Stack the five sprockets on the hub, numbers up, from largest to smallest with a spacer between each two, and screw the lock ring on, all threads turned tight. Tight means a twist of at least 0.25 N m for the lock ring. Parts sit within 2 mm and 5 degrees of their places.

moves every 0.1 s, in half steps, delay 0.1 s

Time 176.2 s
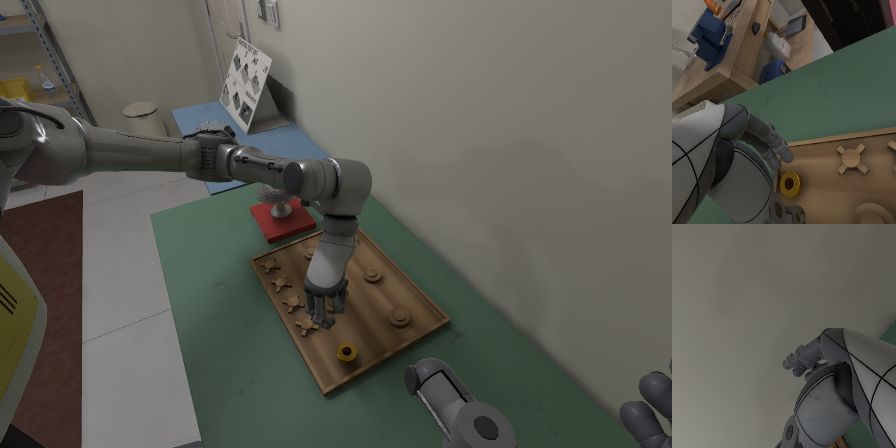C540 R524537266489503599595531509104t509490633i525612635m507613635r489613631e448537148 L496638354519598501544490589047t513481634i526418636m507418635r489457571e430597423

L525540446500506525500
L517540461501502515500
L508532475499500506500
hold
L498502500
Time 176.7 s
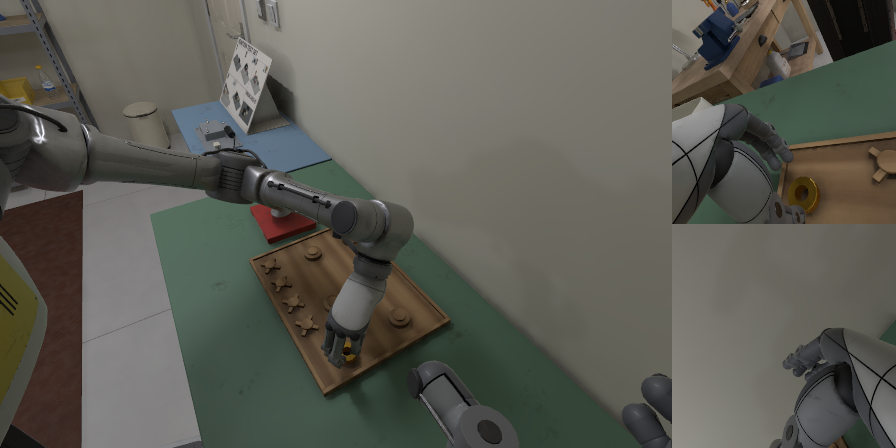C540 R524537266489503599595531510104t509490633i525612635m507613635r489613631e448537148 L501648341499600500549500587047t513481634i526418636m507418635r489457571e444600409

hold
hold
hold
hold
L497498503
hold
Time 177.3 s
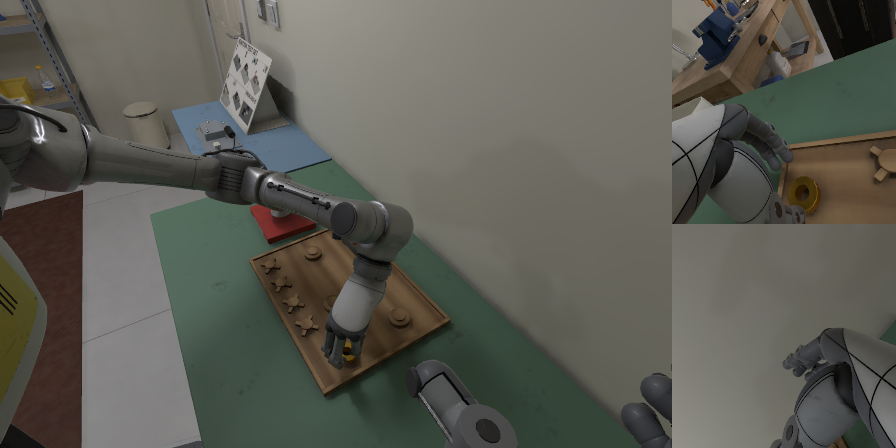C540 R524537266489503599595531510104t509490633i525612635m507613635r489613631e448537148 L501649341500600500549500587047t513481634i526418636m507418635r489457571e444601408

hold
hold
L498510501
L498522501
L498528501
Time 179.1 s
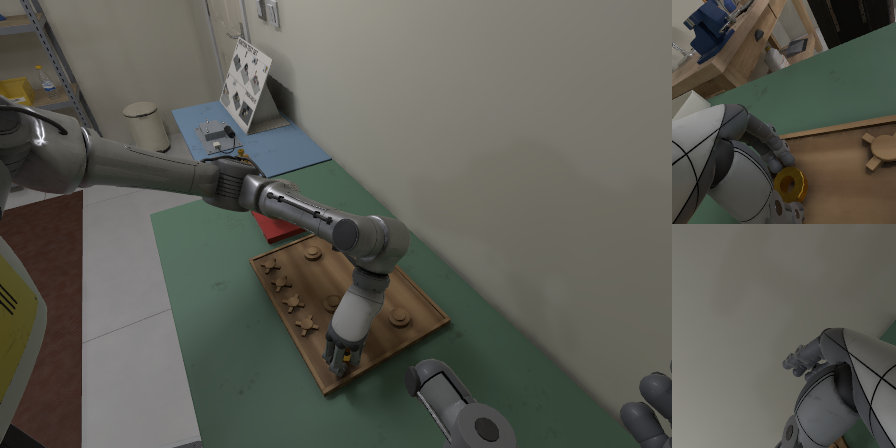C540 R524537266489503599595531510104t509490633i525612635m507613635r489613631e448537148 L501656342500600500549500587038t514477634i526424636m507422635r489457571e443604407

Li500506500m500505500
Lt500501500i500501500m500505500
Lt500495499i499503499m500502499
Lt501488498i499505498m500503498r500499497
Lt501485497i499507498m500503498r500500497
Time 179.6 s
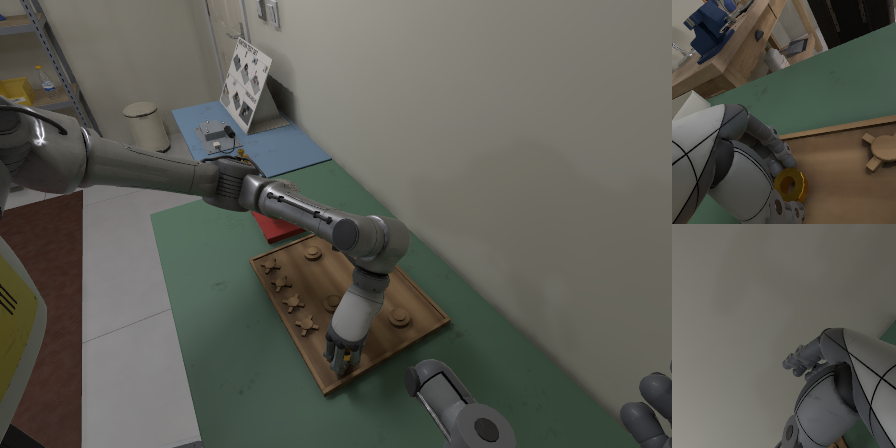C540 R524537266489503599595531510104t509490633i525612635m507613635r489613631e448537148 L501656342500600500549500587034t514477634i526427636m507427636r489457571e443604407

L498496501t501489498i499505499r500500497
L498492501t501489498i499506499r500500497
L498488501t501490498i499507499m499505499r500500497
L498484501t501489498i499507498r500500497
L498478501t501489498r500499497
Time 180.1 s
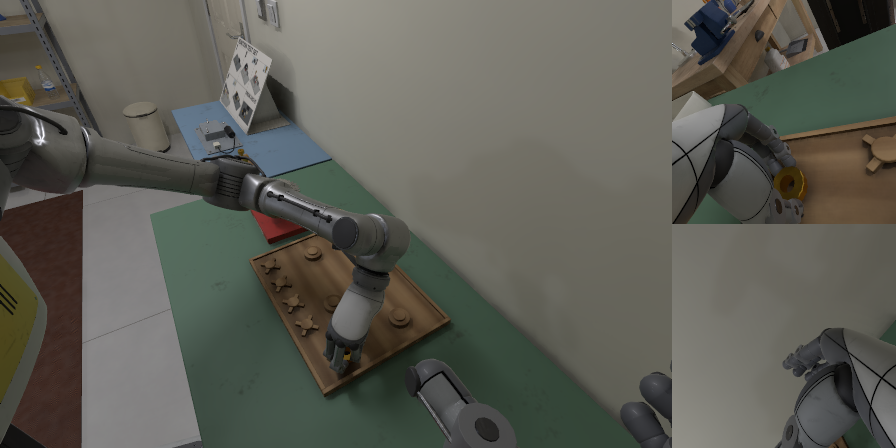C540 R524537266489503599595531510104t509490633i525612635m507613635r489613631e448537148 L501655342500600500549500587032t514475634i526427636m507426635r489456567e443603407

L498472501t501489498r500499497
L498476500t501488498r500499497
L498486500t501488498r500499498
Lt501488497r500499498
Lt500488497r500499499
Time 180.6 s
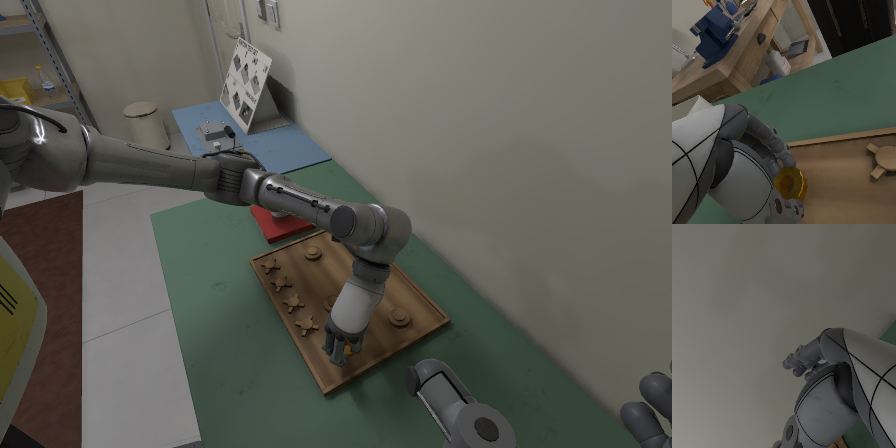C540 R524537266489503599595531510104t509490633i525612635m507613635r489613631e448537148 L501650342500600500549500587032t514475634i526428635m506426635r489455561e444601408

Lt500487497i499507498r500499499
L496488507t500487497i499508498m500505498
L492470517500500498500t500487497
L484452531500498490500t500487497m500506498
L475442545500494482500t500486497
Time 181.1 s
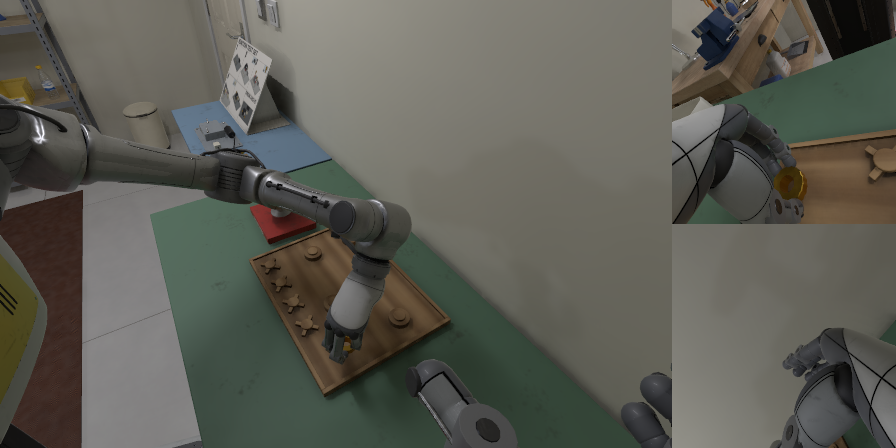C540 R524537266489503599595531510104t509490633i525612635m507613635r489613631e448537148 L501649342500600500549500587031t514475634i526428635m506426635r489454560e443600410

L467440560500490473500t500485497
L463446569501488467500t500485497
L463456571502486466500t500485497
L462464573504486466500t500486497
L461468577506484464500t500486497
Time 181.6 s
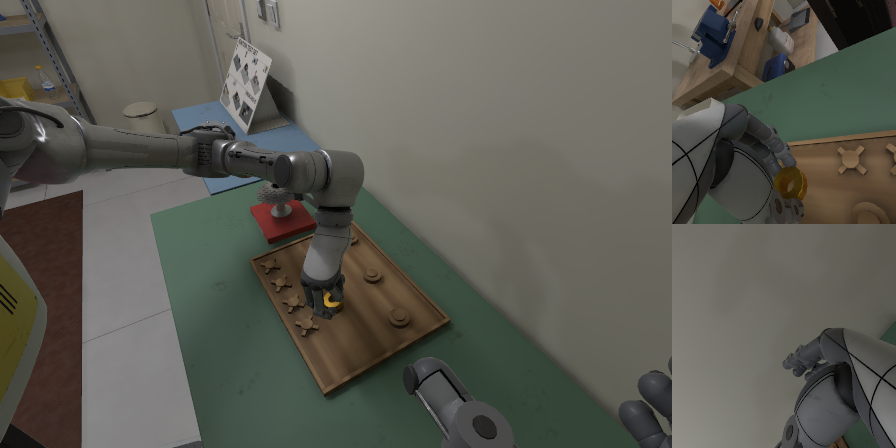C540 R524537266489503599595531510104t509490633i525612635m507613635r489613631e448537148 L494634358525597503539488591031t514475634i526428635m506426635r489454560e425595427

L458472583508484467500t500486497e386482547
L457474588509482471500t500486497
L455476596510478476500t500486497
L456478601510476484500t500486497
L456480601508476494500t500486497
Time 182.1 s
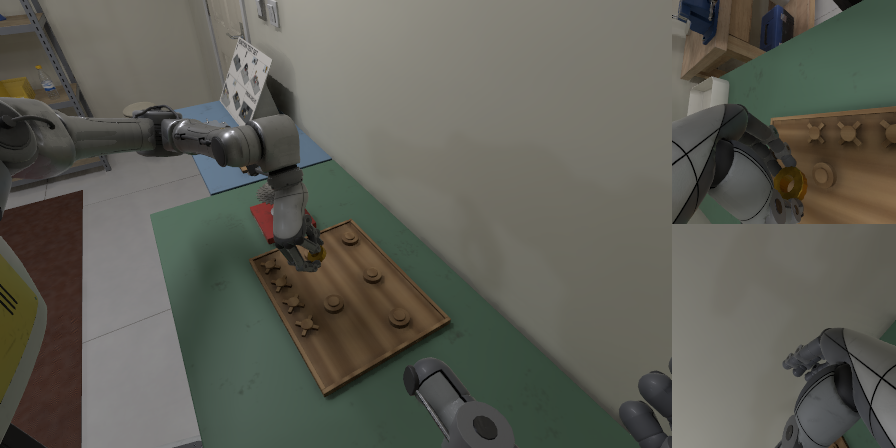C540 R524537266489503599595531510104t509490633i525612635m507613635r489613631e448537148 L485626380549586515518473595031t514475634i526428635m506426635r489454560e395588440

L458482601504476499500t500486497
L458486601504476501500t499486497e417442513
L457490603501476502500t499486497e424446507
L457492605501474506500t499486497e431444504
L459492603495474511500t499486497e450446503
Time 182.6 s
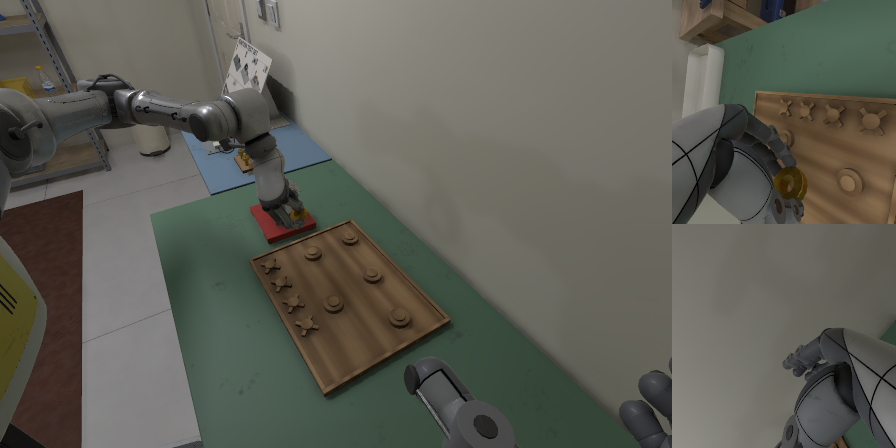C540 R524537266489503599595531510104t509490633i525612635m507613635r489613631e448537148 L474622407546584528497469595031t514475634i526428635m506426635r489454560e371573445

L463494598487476520500t499486497m501506498
L466498591482480525500t499486497
L473500582480482526500t499486497
L474502574477482527500t499485497
L476502568473484527500t499485497
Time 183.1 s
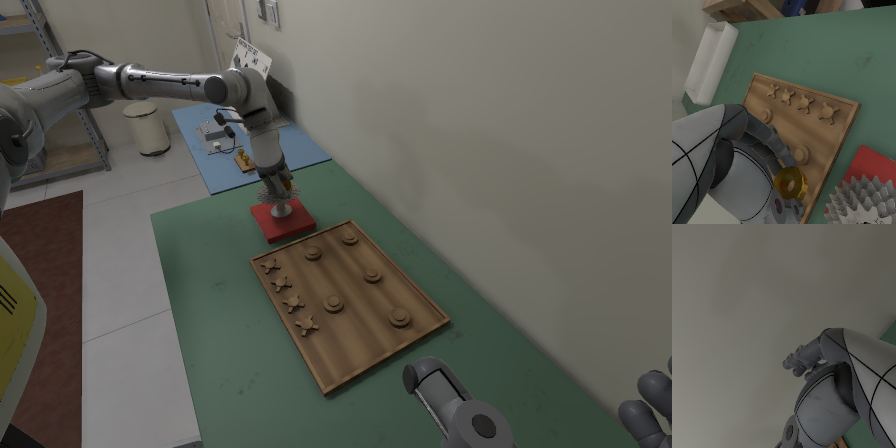C540 R524537266489503599595531509104t509490633i525612635m507613635r489613631e448537148 L465622432526593525483479596031t514475634i526428635m507426635r489454560e364562445

L480504559474486525500t499485497i498508498
L484508552476488523500t499485496
L486514542479490520500t499485496
L488516532484492515500t499485496
L491514521489474510500t499485497
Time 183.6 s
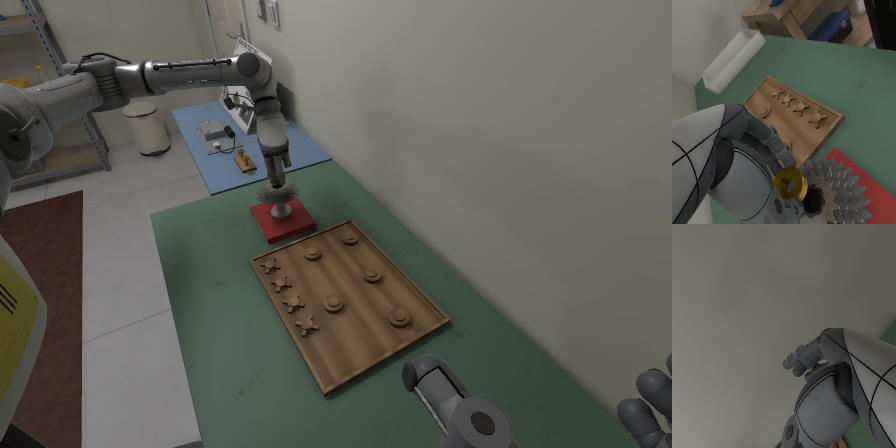C540 R524537266489503599595531509104t509490633i525612635m507613635r489613631e448537148 L459624447504600505474496596031t514475634i526428635m507426635r489454560e371565446

L494508509495438505500t499485497
L494500501500410502500t499485497
L495496497502400499500t499485496e420430489
L497496497502404499500t499485496
L500496498503412497500t499485496e457404490
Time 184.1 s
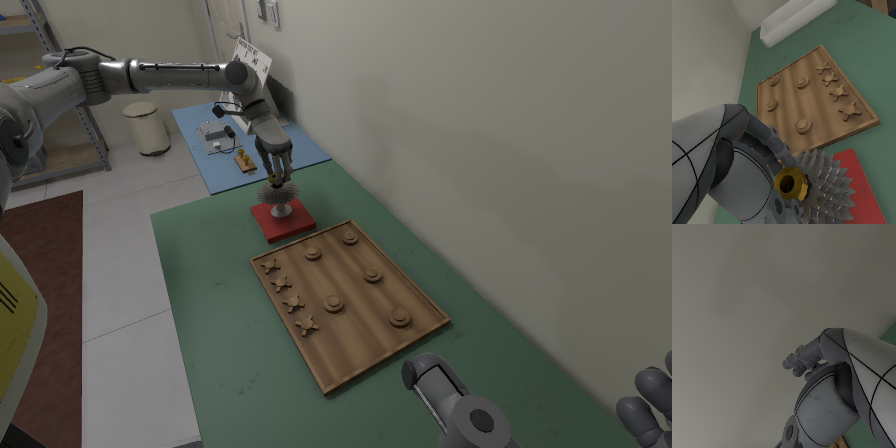C540 R523537266489503599595531510104t509490633i525612635m507613635r489613631e448537148 L458626450498600500426499567031t514475634i526428635m507426635r489454560e361558445

L501500496501420496500t499485497e479406491
L502498492500426498500t499485497e474468490
Re502500500 L500496490500428498500t499485497e450566486
L497498493501424496500t499485497e447626481
L499496498503414497500t499485497
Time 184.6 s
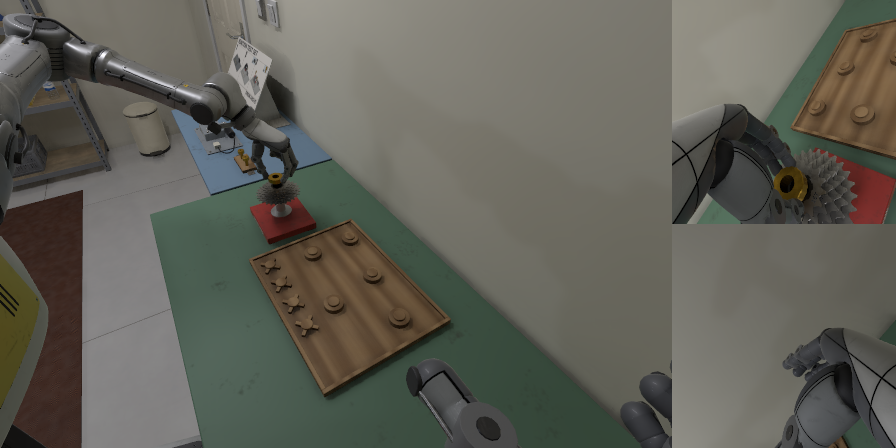C540 R524537266489503599595531510104t509490633i525612635m507613635r489613631e448537148 L458626449497600500400497502031t514475634i526428635m507426635r489454560e351548442

L500500498503404497500t499485496
L503498497503398497500t499485496
L503496497502408499500t499485496
L501496496502444499500t499485497
L501496496502478500500t499485497
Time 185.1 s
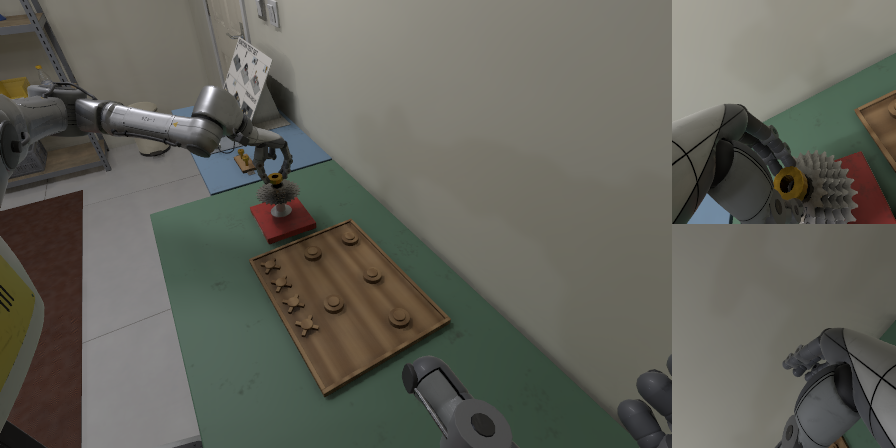C540 R524537266489503599595531509104t509490633i525612635m507613635r489613631e448537148 L458626449500600499430499428031t514475634i526428635m507426635r489454560e351577438

L499496498502496500500t499485497
Lt499485497
Lt499485496
Lt499485496
Lt499485496
L499498498t499485497
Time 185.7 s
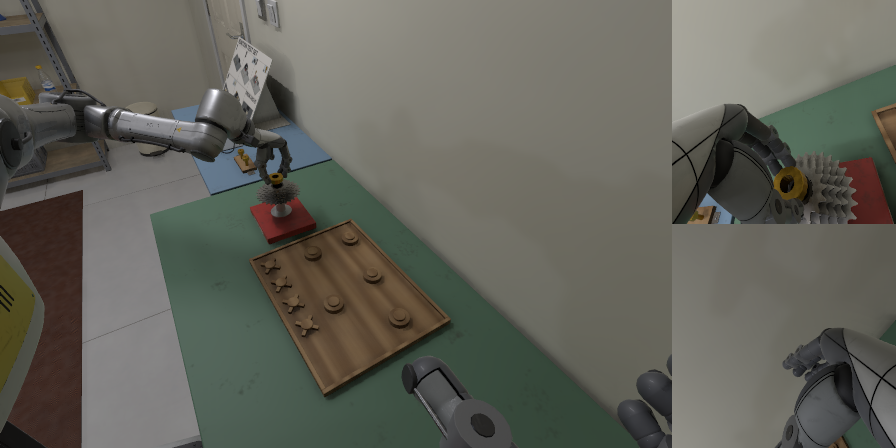C540 R524537266489503599595531509104t509490633i525612635m507613635r489613631e448537148 L458626449500600500437500422031t514475634i526428635m507426635r489454560e353579438

Lt499485497
Lt499485497
Lt499485497
Lt499485496
Lt499485496
L498502500t499485496
L500508498t499485497
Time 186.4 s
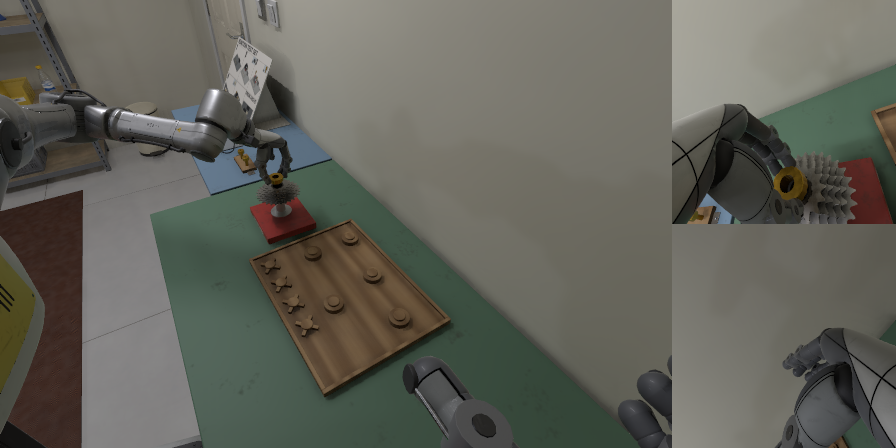C540 R524537266489503599595531509104t509490633i525612635m507613635r489613631e448537148 L458626449500600500437500422031t514475634i526428635m507426635r489454560e353579438

L500512498t499485497m499506498
L500510498t499485497
Lt499485497
L500500500t498485497
L498500501t498485497
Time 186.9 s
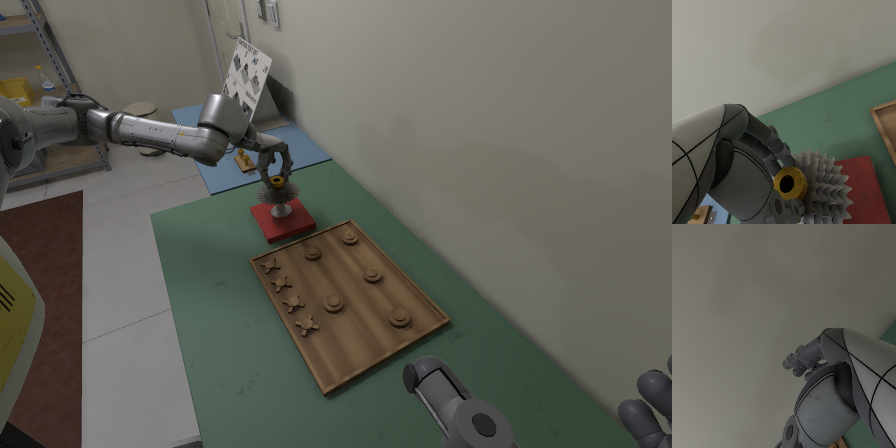C540 R524537266489503599595531509104t509490633i525612635m507613635r489613631e448537148 L459628449500600500437500422031t514475634i526428635m506426635r489454560e353581438

L496500501t498485497
Lt498485496
L497500497t498485496
Lt498485496
L499500498t498486497
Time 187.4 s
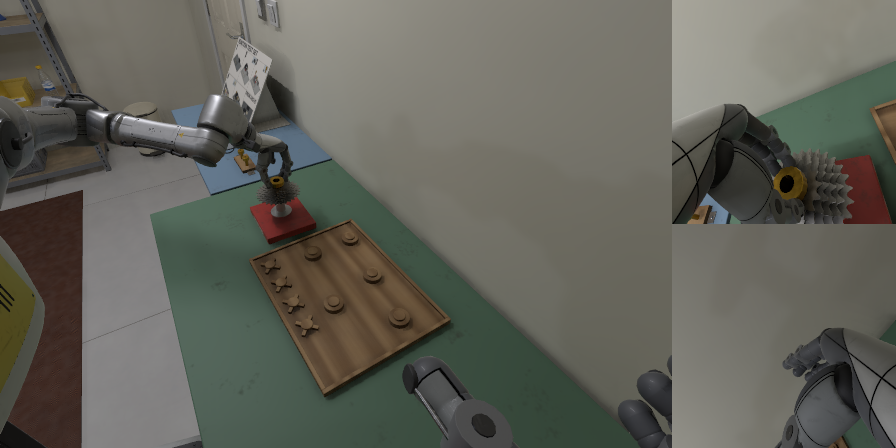C540 R524537266489503599595531509104t509490633i525612635m507613635r489613631e448537148 L459629449500600500437500422031t514474634i526428635m506426635r489454560e353581438

L500500498t498486497
L500500500t498486497
Lt498486497
L498500500t498486497
Lt498486496
Lt497485496
Lt497485496
Lt497486497
Lt497486497
L498500500500528500500t498477494i499512497m500510497
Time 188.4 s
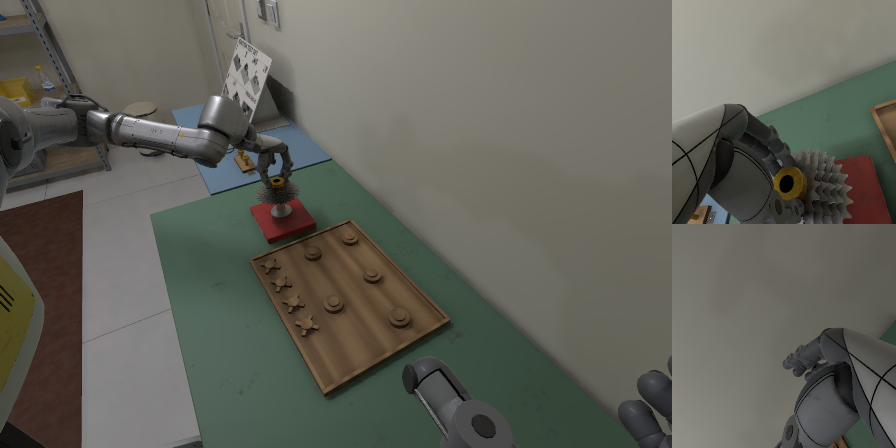C540 R524537266489503599595531509104t509490633i525612635m507613635r489613631e448537148 L459629449500600500437500422031t514475634i526428635m506426635r489454560e353581438

L496500499500572500500t499472491i498514496m500513495
L496500499500604500500t499471491i498514496
L495500497498614500500t499472491
L497500497498604500500t499472491
L498500500498584500500t499473491i498515496
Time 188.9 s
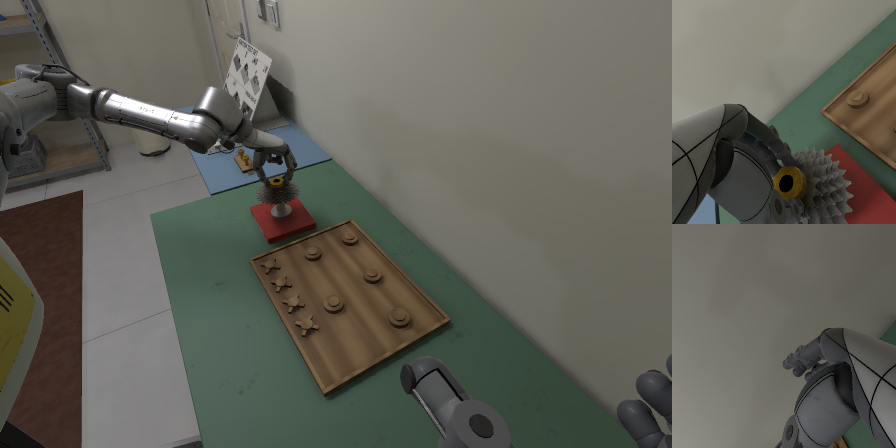C540 R523537266489503599595531510104t509490633i525612635m507613635r489613631e448537148 L459629449499600500403499475030t515474633i526428635m506426635r489454560e348561441

L497498503500570500500t499472491e552414514
L497498503500572500500t499472491i498514496e525522508
L495498503498586500500t499472491
L496498501498600500500t498472492
L498498500498610501500t498473492
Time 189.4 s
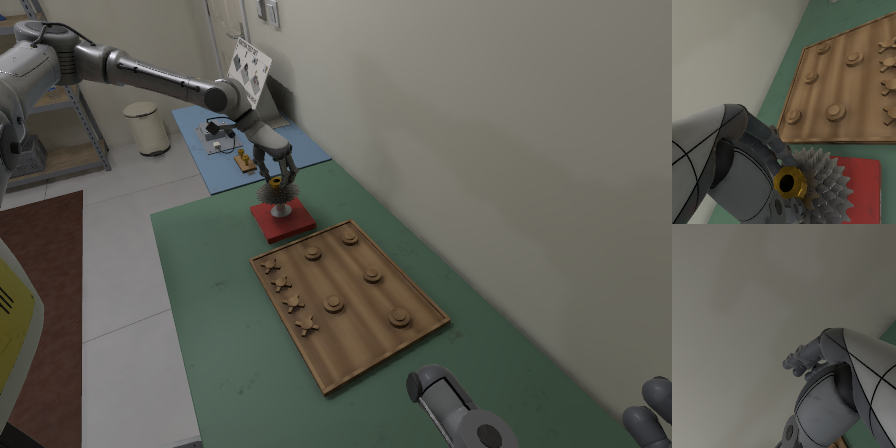C540 R524537265489503599595531510104t509490633i525612635m507613635r489613631e448537148 L458629449500600501411499545030t515473633i527428636m507426635r489454560e356551444

L500498500498614501500t498473492i497515496
L500498500500616502500t498474491m500514495
L498498500500616502500t498473491i497516495e614540504
L498498500501616502500t498473491
L500498500501616502500t498473491e602494501
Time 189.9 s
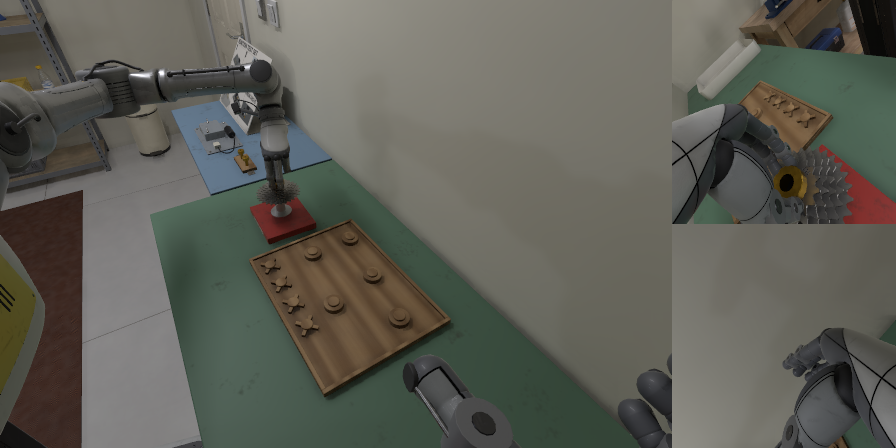C540 R524537266489503599595531509104t509490633i525612635m507613635r489613631e448537148 L458629449501600500489500599030t515473634i527428636m507426635r489454560e378569446

L500498500501614502500t498473491e593458505
L500498500501614502500t498473492e583442505
L500498500501614502500t498473492e567440501
L500496500501604502500t498473492e551442500
L500496500500566502500t498473492
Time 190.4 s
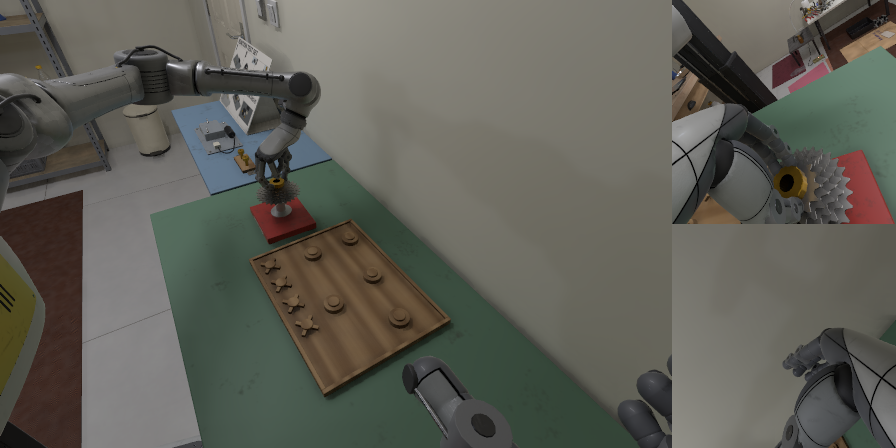C540 R524537266489503599595531509104t509490633i525612635m507613635r489613631e448537148 L458629449500600500572500570030t515474634i527428636m507426635r489454560e399559447

L500498500500526500500t498473491
Lt498473491
Lt498473491
Lt498480495i498511497m500509497
L500494500500498500500t499494499i499503499m500503499e506494499
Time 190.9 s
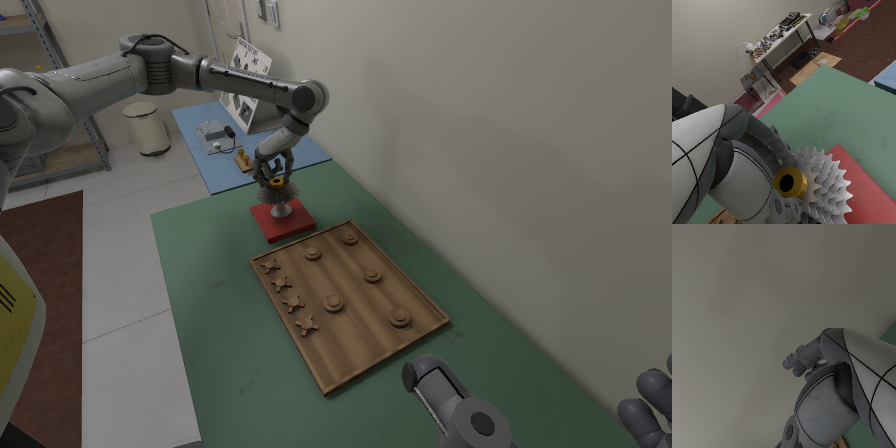C540 R524537266489503599595531509104t509490633i525612635m507613635r489613631e448537148 L458629449500600500593500537030t515473634i527428636m507426635r489454560e402555447

L500492500500494500500t500501500i500499500m500499500e506486499
L500492500500492500500e506484499
L498492500500482500500t500501500e508486500
L499494498502446500500t500501500i499500500m500500499e496488501
L499496498500410500500t499503500i500498500m500498500
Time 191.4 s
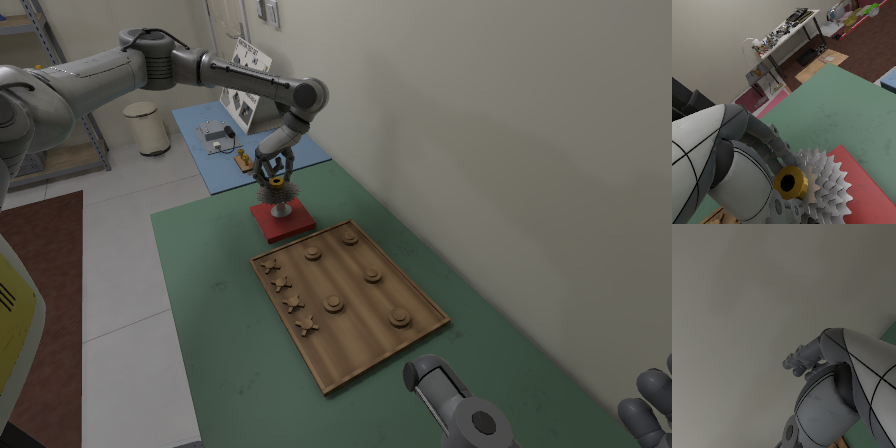C540 R524537266489503599595531509104t509490633i525612635m507613635r489613631e448537148 L458629449500600500590500543034t514475634i527425636m507424635r489454560e402552447

L498498500500392498500t499506500i499492500m500494500r500501504
L496500501500388498500t499505500i499492499m500494500r500501506
L496498499499388498500t500502500i499495499m500497500r500501507
L497496497499388498500i499500500r500501506
L497496497499388498500m500501500r500501505
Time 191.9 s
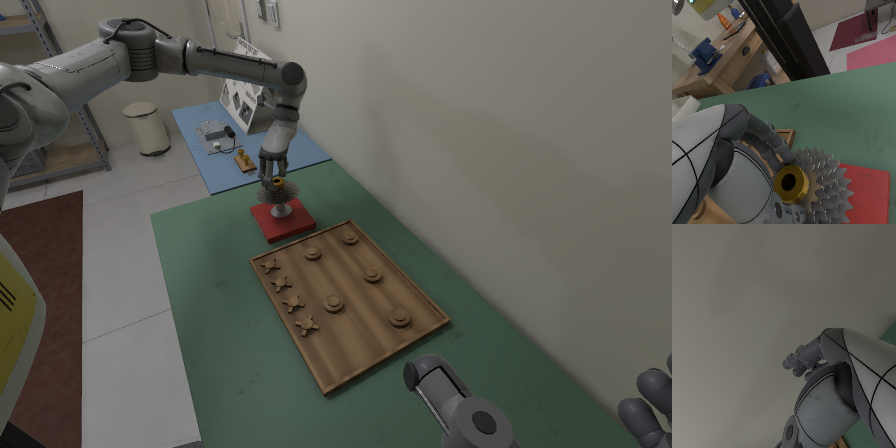C540 R524537266489503599595531510104t509490633i525612635m507613635r489613631e448537148 L459629449499600501531499595046t513481634i526418635m507418635r489455565e392547448

L497496497499386498500r500501503
L498498500499386498500r500501502
L499498498499390498500
L497498497501406496500
L496498499501422496500
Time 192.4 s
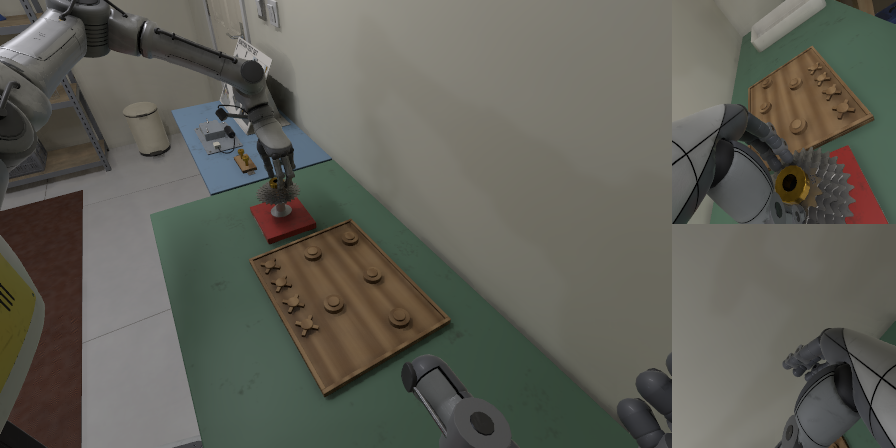C540 R524537266489503599595531510104t509490633i525612635m507613635r489613631e448537148 L459628449498600500430499572045t514480634i525419636m507419635r489457571e374533446

L496498499500430498500
L499500498500444498500
L499498496501460496500
L499498498501468496500
L499498498500470498500
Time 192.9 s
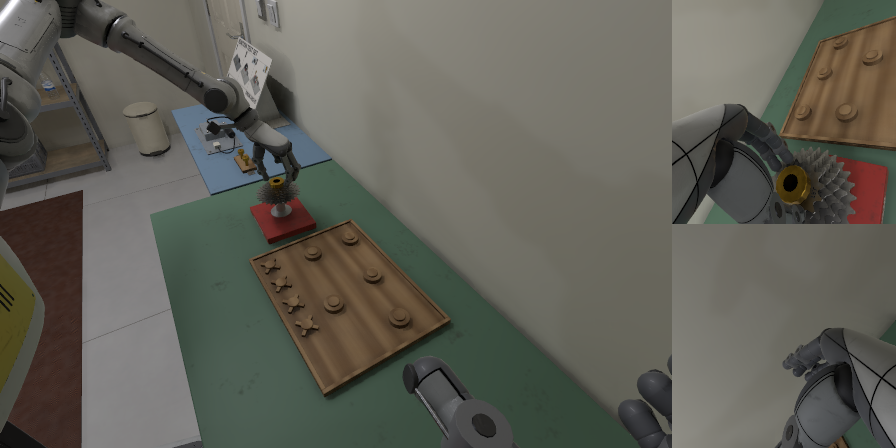C540 R524537266489503599595531510104t509490633i525612635m507613635r489613631e448537148 L459628450499600500403499523045t514480634i525419636m507419635r489457571e367524443

L499498496500472498500
L497498495500472498500
L497500495500472498500
L497502495500464500500
L499500498500448500500
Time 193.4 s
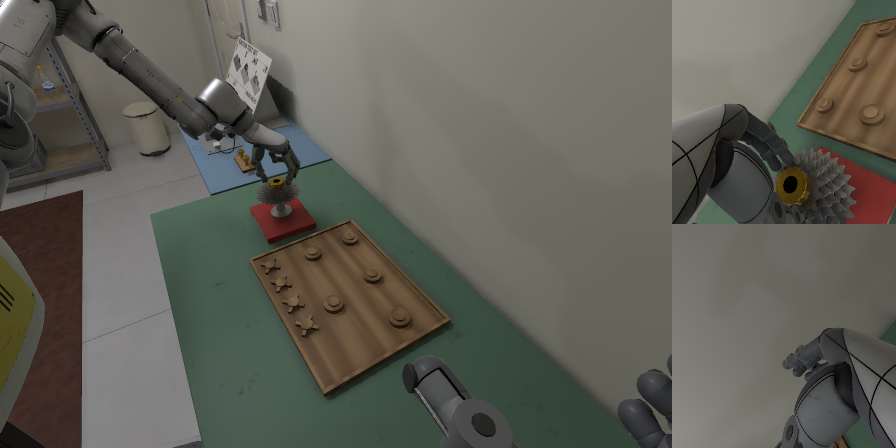C540 R524537266489503599595531510104t509490633i525612635m507613635r489613631e448537148 L458628449499600501400499497045t514480634i525419636m507419635r489457571e365523443

L500498498499436498500
L502496499501424496500
L500498498500408498500
L499500498500410500500
L497502497500442500500
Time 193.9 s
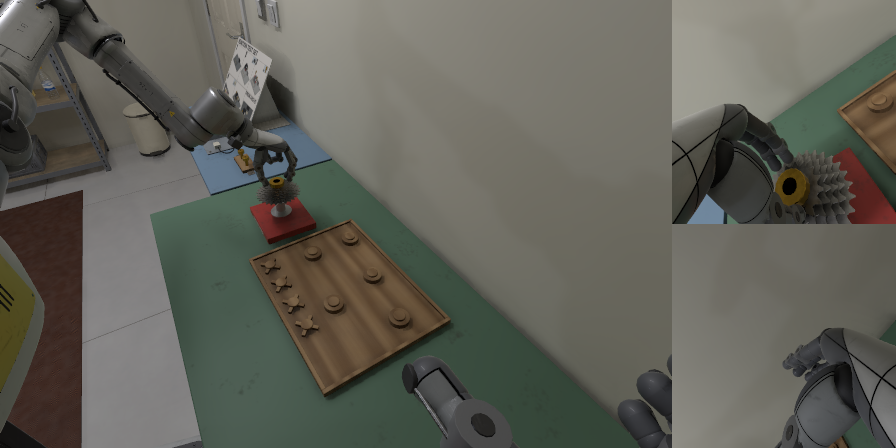C540 R524537266489503599595531509104t509490633i525612635m507613635r489613631e448537148 L459628449500600500420500441045t514480634i525419636m507419635r489457571e366527444

L496504499
L496502499
hold
L499498498
hold
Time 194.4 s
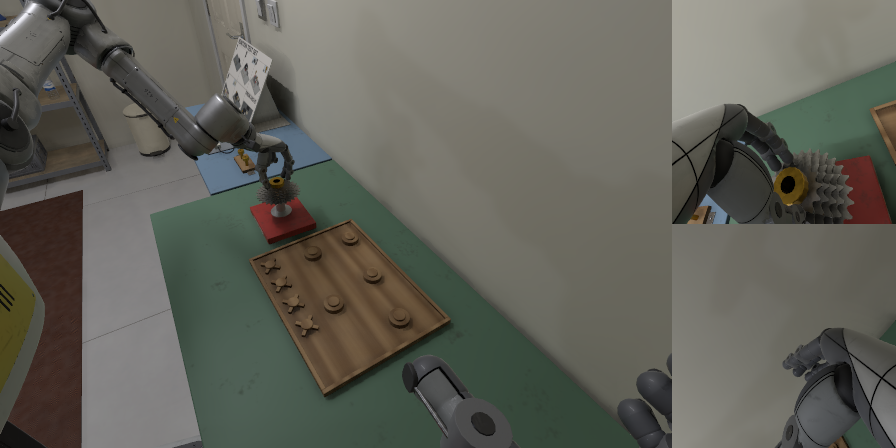C540 R524537266489503599595531510104t509490633i525612635m507613635r489613631e448537148 L459629449500600500437500422045t514480634i525419636m507419635r489457571e367532445

Lt500498500i500503499m500502500
L498500500500504500500t501496500i500506499m500505500
L498498500500508500500i500505500
L496498499500508500500t501496500i500504500m500505500
L496498499500508500500t500501500i500503500m500505500
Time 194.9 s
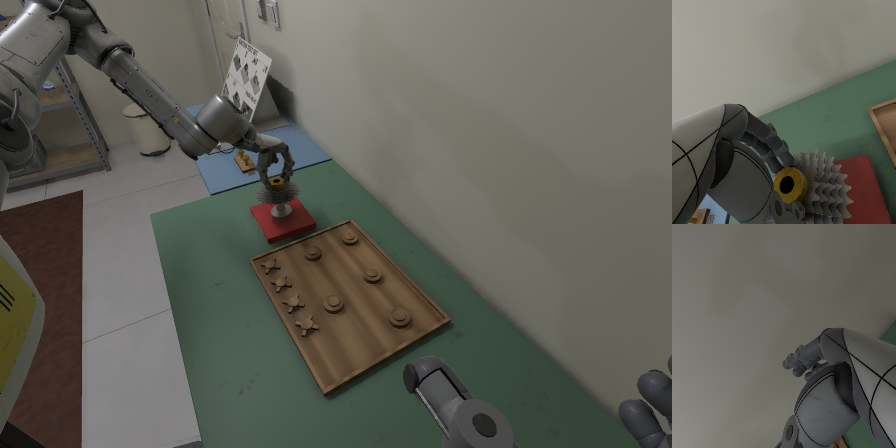C540 R524537266489503599595531509104t509490633i525612635m507613635r489613631e448537148 L459629449500600500435500424038t514477634i525424635m507423635r489457571e367532445

L498500500500508500500i500504500
L498500500500508500500i500504500m500499500
L499498498500508500500i500504500
L499498498500520500500t500497500i500501500m500502500
L499498498500558500500t501487498i499505499m499508498r500500498
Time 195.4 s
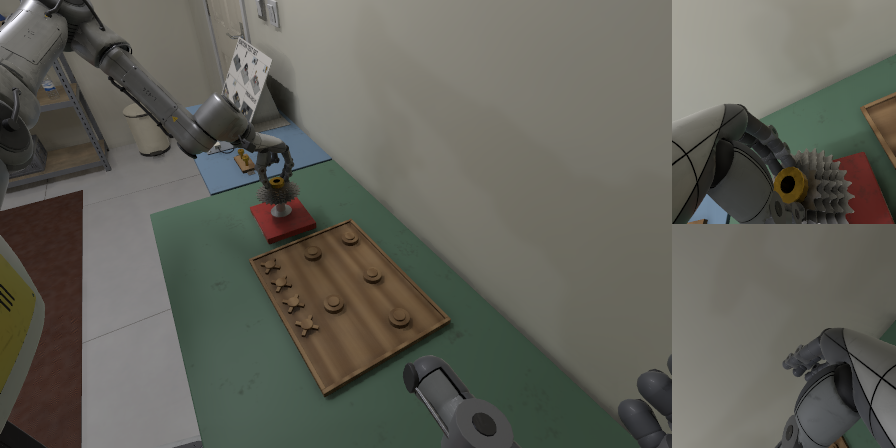C540 R524537266489503599595531509104t509490633i525612635m507613635r489613631e448537148 L459629449500600500430500429036t514478634i526427635m507424635r489457571e367530445

L496498499500584500500t502480496i499508498m499511497r500500497
L494496501500574500500t502475493i499511496m499512495r500500497
L496496501499552498500t502474492i499513496m500513495r500500497
L498498501499542498500t502474493i498513496m500514495r500500497
L498496501500538500500t502474492r500500497
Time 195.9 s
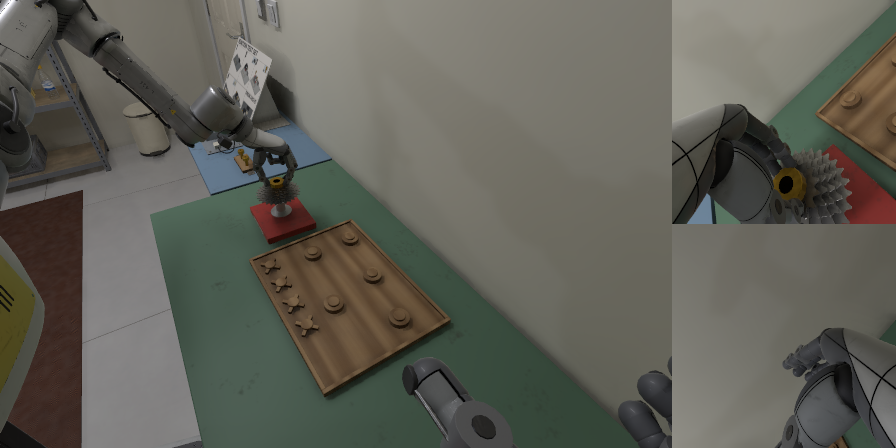C540 R524537266489503599595531509104t509490633i525612635m507613635r489613631e448537148 L459629448500600500403500474031t514475634i526429635m506426635r489457568e365525443

L497496503500538500500t502474492r500500497
L499496506500536500500t502474492r500499497
L499496506502532499500t502474492r500499497
L497498505502530500500t502474492
L497498505502530500500t501474492r500499498
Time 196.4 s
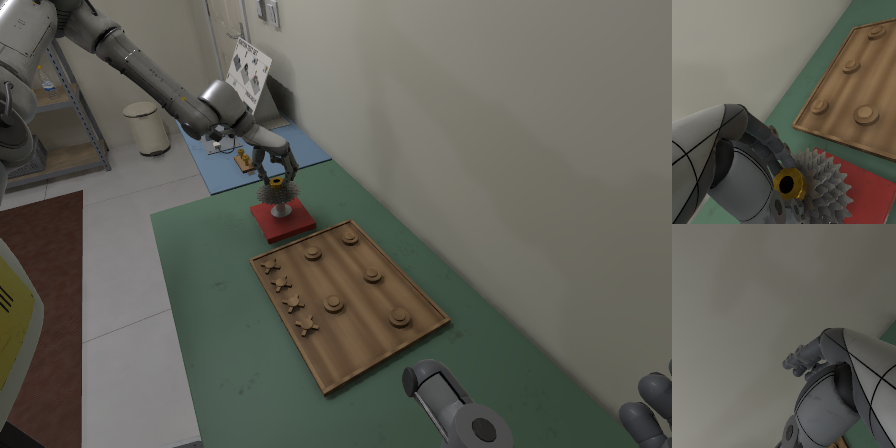C540 R524537266489503599595531509104t509490633i525612635m507613635r489613631e448537148 L459629448500600500400500506031t514475634i526428635m507427635r489456563e366524443

L497498503500532500500t501475493
L499498504500532502500t501475493r500499499
L500496502500532502500t501475493r500498499
L499498504500534500500t501475492
L499498504500556500500t501475492
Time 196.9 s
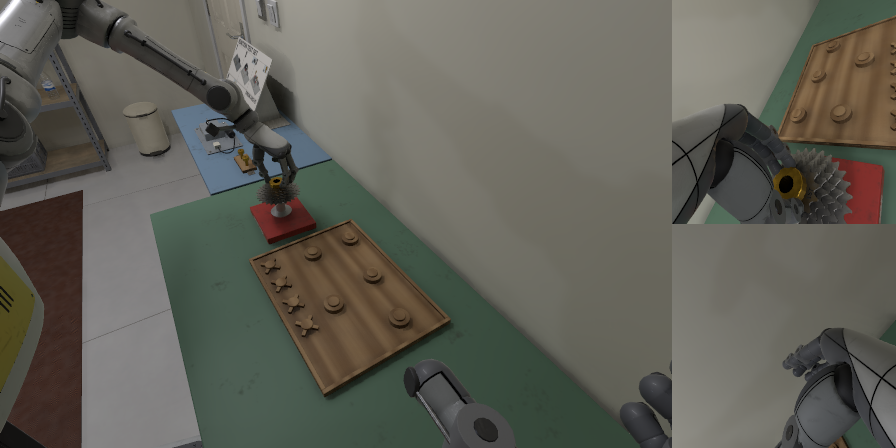C540 R524537266489503599595531509104t509490633i525612635m507613635r489613631e448537148 L458629448500600500405500530031t515474634i526428635m507426635r489455561e368525444

L499496504500582500500t501475492e540542515
L499496504500600500500t501475493
L501496502500608500500t501475493
L501496502500610502500t501475493
L501496502500610502500t501475492
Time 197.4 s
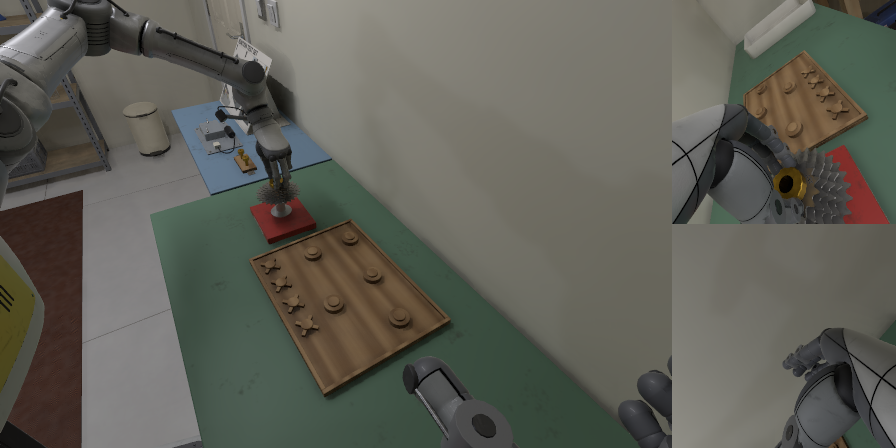C540 R524537266489503599595531509104t509490633i525612635m507613635r489613631e448537148 L458629449501600501450500587031t515474634i525428635m507426635r489453560e378536447

L501496502500612502500t501475492m499514494
L501496502501614502500t501475492e584546499
L504496501501612502500t500475493
L504496499502612500500t500476493
L502496499502612500500t500476493
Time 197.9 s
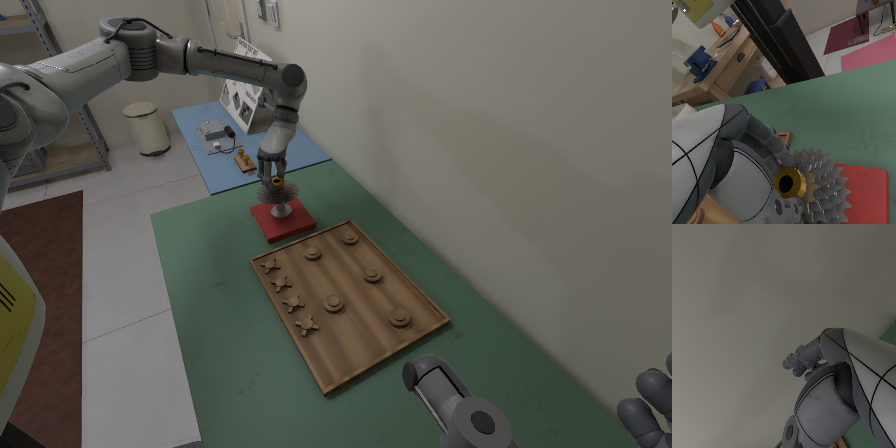C540 R524537266489503599595531509104t509490633i525612635m507613635r489613631e448537148 L458629449500600500545500589031t515474633i525428635m506426635r489453560e396549448

L502496499501610502500t500476493
L502496499501580502500t500476493
L503496497502538500500t500476493
Lt500476493
L501496496500502500500t500476493
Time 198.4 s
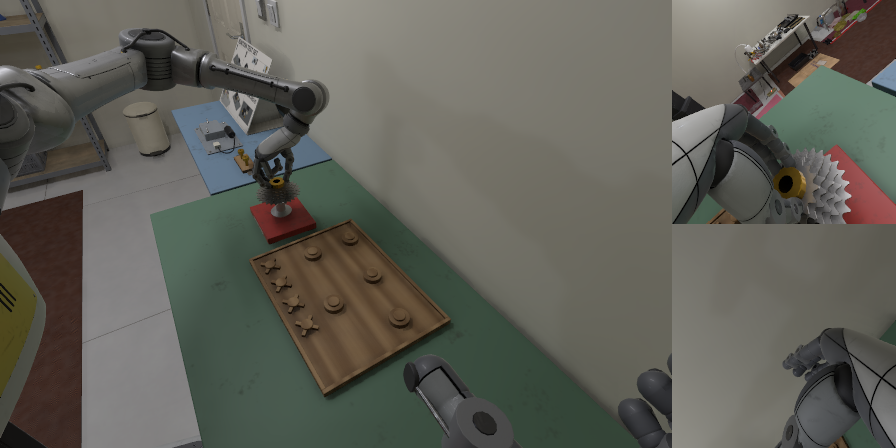C540 R524537266489503599595531510104t509490633i525612635m507613635r489613631e448537148 L458629450500600500594500535031t515474633i525428635m506426635r489453560e402553447

Lt500476493
Lt499478494i499512497m500513496
L501496496500498500500t499490498i499506499m500506498
L501494496500494500500t500501500i499500500m499500500
L501494496500492500500i499499500m499500500
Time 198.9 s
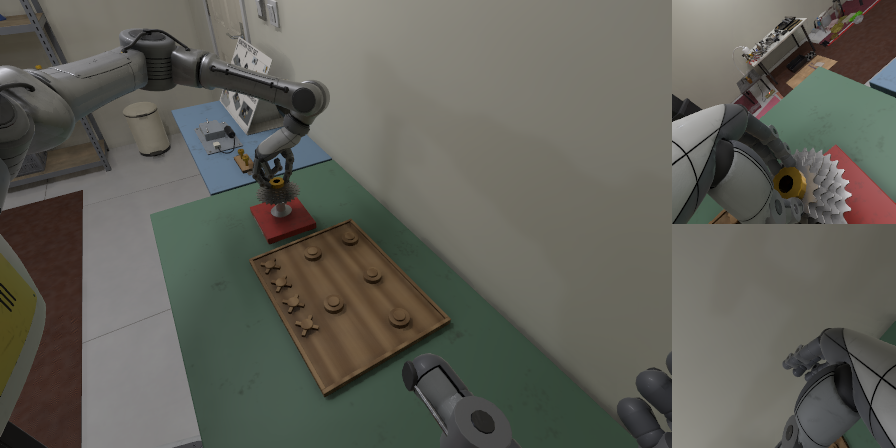C540 R524537266489503599595531509104t509490633i525612635m507613635r489613631e448537148 L458629450500600500594500534031t515474634i526428635m507426635r489453560e403553447

L501494496500490498500m500499500e506492499
L500494498500462498500t500501500i500499500
L498494500500424500500t500502500i500499500m500499500
L498498500500396500500t499505500i500495499m500495499r500501502
L498498500500388498500t499504500i500494499r500502505
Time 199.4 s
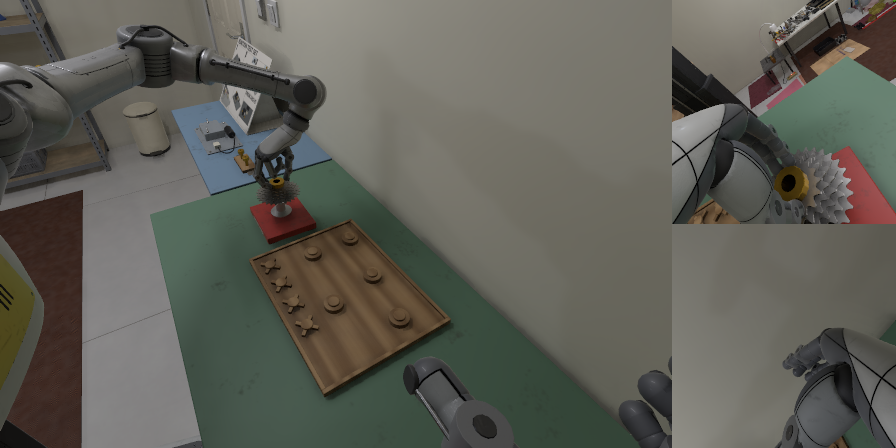C540 R524537266489503599595531510104t509490633i525612635m507613635r489613631e448537148 L458629449500600500580500560036t514476634i525424636m506423636r489453560e401551447

L496498499499388498500r500501506
L496496499499388498500i500498500m500499500r500501506e437462504
L497496497499388498500r500501505
L497496497499386498500t500499500r500502504
L497496497499388498500r500501503
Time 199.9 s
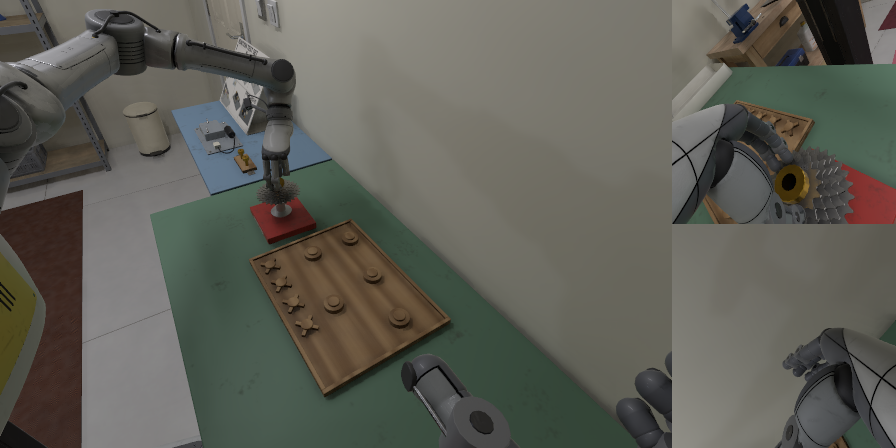C540 R524537266489503599595531509104t509490633i525612635m507613635r489613631e448537148 L459629449499600501503499600045t514480634i525418635m506419635r489455567e387543448

L496496499499388498500
L498496500499398498500
L499498498500410498500
L497500497502420499500
L497498497501438496500
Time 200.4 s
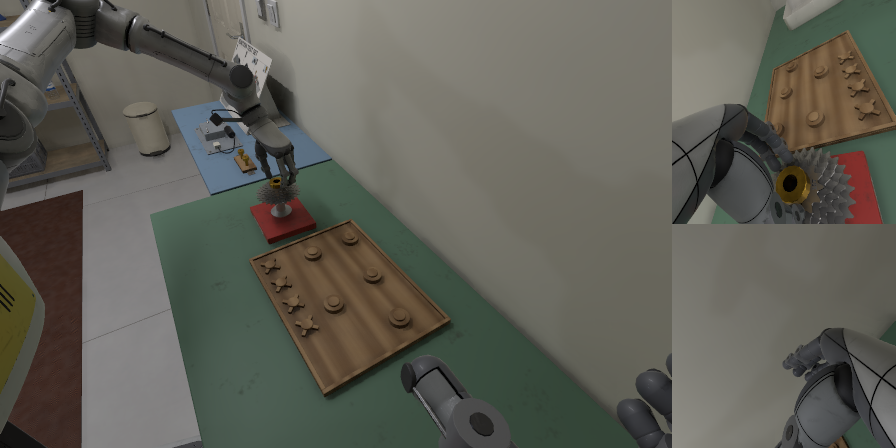C540 R523537266489503599595531510104t509490633i525612635m507613635r489613631e448537148 L458629449498600500416498554044t514479634i525419635m506419635r489456571e371528445

L499496496501458496500
L499498498500468498500
L498498500500470498500
L500498498501470496500
L499498496500472498500
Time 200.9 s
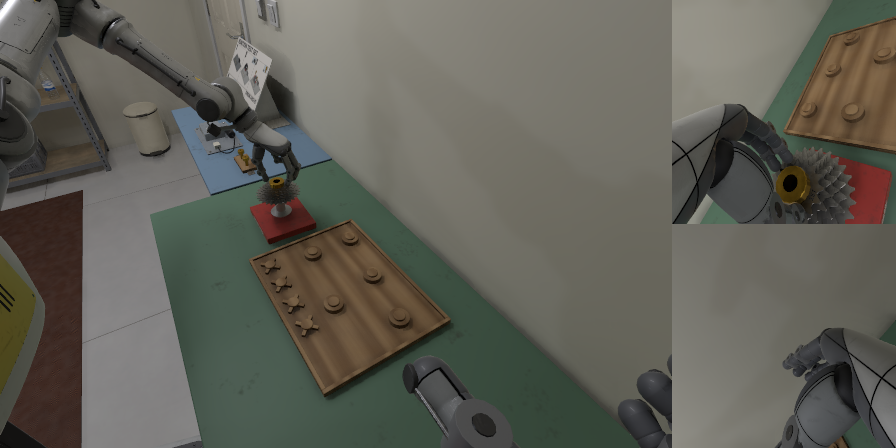C540 R524537266489503599595531510104t509490633i525612635m507613635r489613631e448537148 L459628450499600500401499516044t514479634i525419635m506419635r489456571e367523443

L497498495500472498500
L497500497500468498500
L497502497499456498500
L499500498499446498500
L500496498500440498500
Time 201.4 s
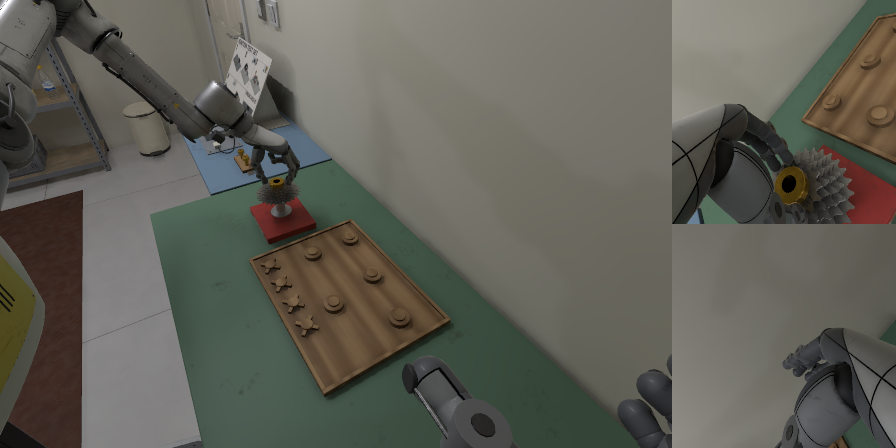C540 R524537266489503599595531510104t509490633i525612635m507613635r489613631e448537148 L458629449499600500401499486044t514479634i525419635m506419635r489456571e365524443

L502496499500428498500
L500498498500410500500
L499500498500420500500
L497502497502454500500
L496504499
